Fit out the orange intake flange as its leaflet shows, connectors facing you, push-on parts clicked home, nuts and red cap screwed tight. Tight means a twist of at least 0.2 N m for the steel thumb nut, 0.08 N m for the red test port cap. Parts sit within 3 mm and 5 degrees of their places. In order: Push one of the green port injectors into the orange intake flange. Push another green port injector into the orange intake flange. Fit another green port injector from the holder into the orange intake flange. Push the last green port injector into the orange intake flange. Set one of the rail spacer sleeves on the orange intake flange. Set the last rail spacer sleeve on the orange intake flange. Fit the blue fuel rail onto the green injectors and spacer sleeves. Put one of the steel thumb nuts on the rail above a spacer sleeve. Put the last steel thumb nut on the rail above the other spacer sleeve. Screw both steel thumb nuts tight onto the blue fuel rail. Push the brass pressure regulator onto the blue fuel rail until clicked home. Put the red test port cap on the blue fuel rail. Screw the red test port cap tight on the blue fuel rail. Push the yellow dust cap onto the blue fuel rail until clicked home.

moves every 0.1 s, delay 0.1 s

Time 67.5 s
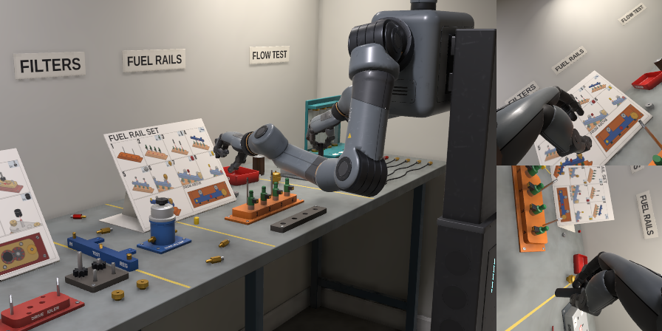C513 R561600749509584554401502514010t517532623i525558625m506560624r487542557e670548735 L484597680461579547550561439040t517482624i526425624m506425624r487460566e559580565

R464499474499499501500
R464499475498500501500e460520497
R464499475
R464498475
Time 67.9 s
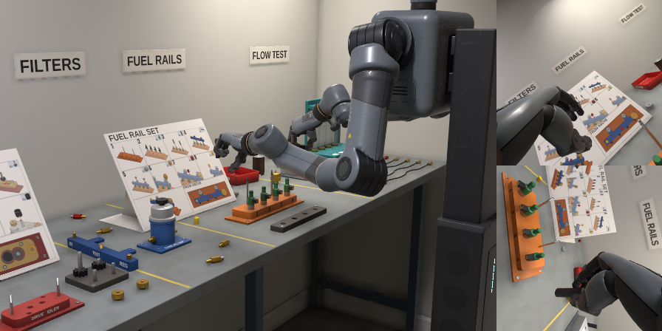C513 R545600738509585552401502514010t517532623i525558625m506560624r487542557e653559734 L485597680461579547550561439040t517482624i526425624m506425624r487460566e559580565

R464499475499499500500
R464499475498499501500
R466499476498500501500
R473498481
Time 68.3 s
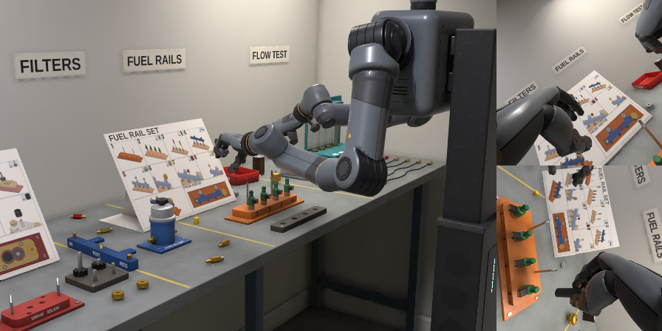C513 R529599727508586550401502513010t517532623i525558625m506560624r487542557e634566731 L484597680461579547550561439040t517482624i526425624m506425624r487460566e559580565

R481499487
R490499493
R496499497
Re499498503
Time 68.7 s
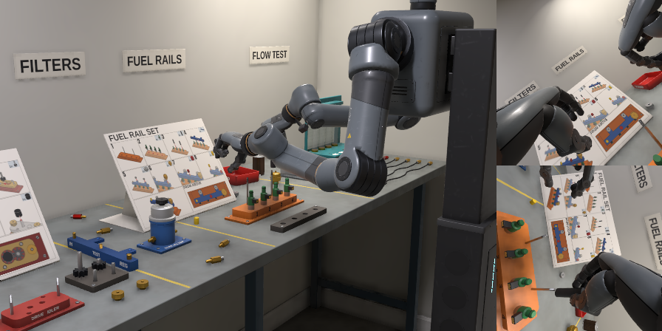C513 R521599722508586550401502514010t517532623i525558625m506560624r487542557e624568727 L484597680461579547550561439040t517482624i526425624m506425624r487460566e559580565

hold
hold
R500500500499500500500
hold
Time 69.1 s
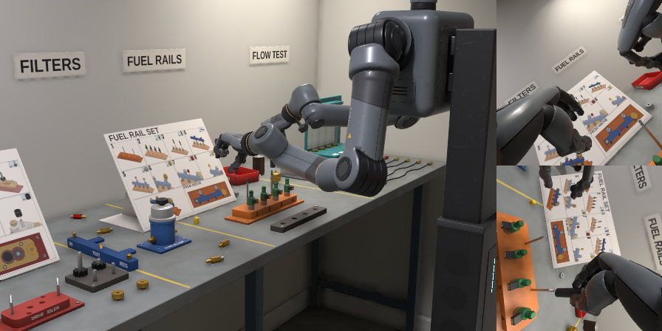C513 R521599722508586550401501513010t517532623i525558625m506560624r487542557e624567728 L484597680461579547550561439040t517482624i526425624m506425624r487460566e559580565

hold
R500504499500500501500
R499509498500500502500
R499510498
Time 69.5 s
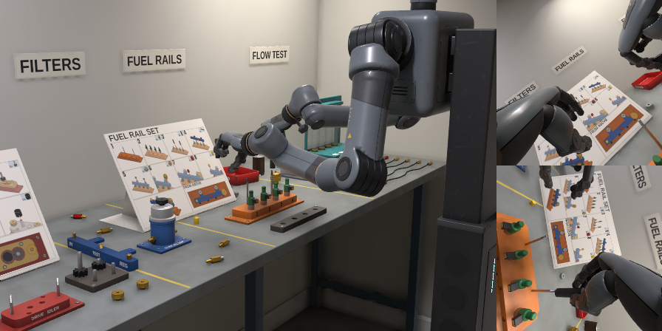C513 R521600722507587549401501514010t517532623i525558625m506560624r487542557e624567728 L484597680461579547550561439040t517482624i526425624m506425624r487460566e559580565

R499509500
R500514500
R500520500
R500525500
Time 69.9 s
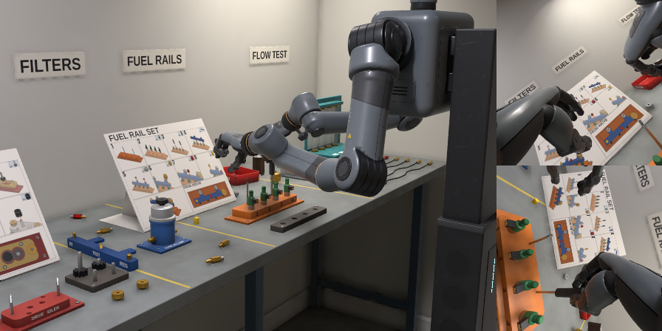C513 R520606722506587549401500514010t517532623i525558625m506560624r487542557e625568726 L484597680461579547550561439040t517482624i526425624m506425624r487460566e559580565

R501528500
R501528500
R500526500
R500520500
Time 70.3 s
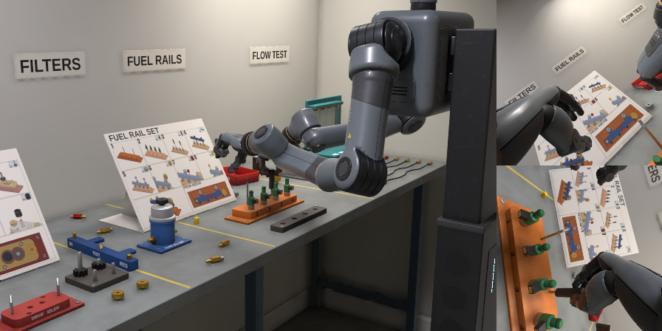C513 R521618722507587549401500514010t517532623i525559625m506560624r487542557e626571724 L484597680461579547550561439040t517482624i526425624m506425624r487460566e559580565

R500514500
R500507500
hold
R501501500499500500500
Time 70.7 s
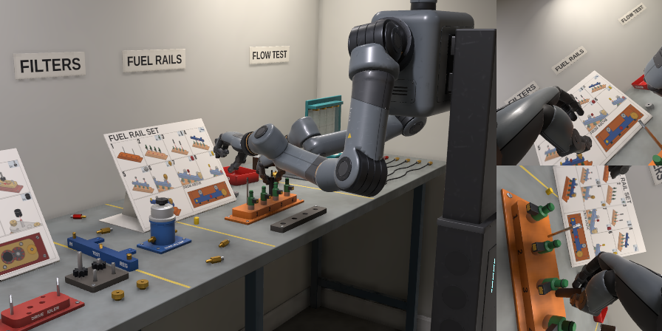C513 R521623722506587550401499514010t517532623i525558625m506560624r487542557e626572722 L485597680461579547550561439040t517482624i526425624m506425624r487460566e559580565

hold
Rt500508498i500495498m500497499r500501499
R500500500t500503500i500498500m500499500r500501500
R500499500t500499500i500501500m500501500r500499500e499497504
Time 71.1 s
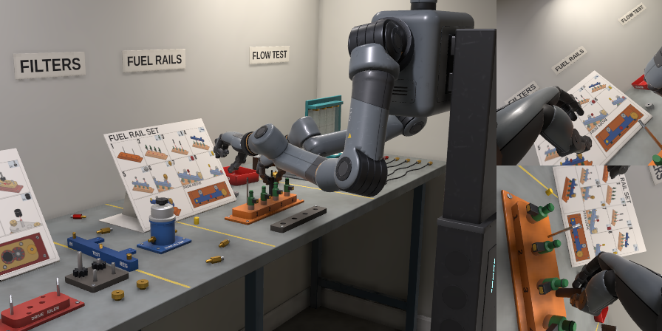C513 R521623722506587549401499514011t516531624i525559625m506560625r486543557e626572722 L484597680461579547550561439040t517482624i526425624m506425624r487460566e559580565

Rt501499500i500501500m500501500r500499501e499497504
R500499501t501498500i500502500m500502500
Rt500498500i500503500m500503500
Rt500495500i501507500m500506500r500500501
